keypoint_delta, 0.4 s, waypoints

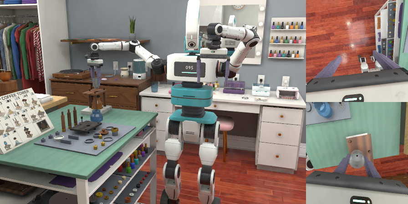R -433 410 2188, 1 100 -1, -78 1 62, 55. L 303 278 1478, 0 100 0, -95 0 33, 128. Base. Camera 654, 0 25 97, 100 0 0

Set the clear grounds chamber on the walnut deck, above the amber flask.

R497513505493500505504499497 L500500500 B500500500
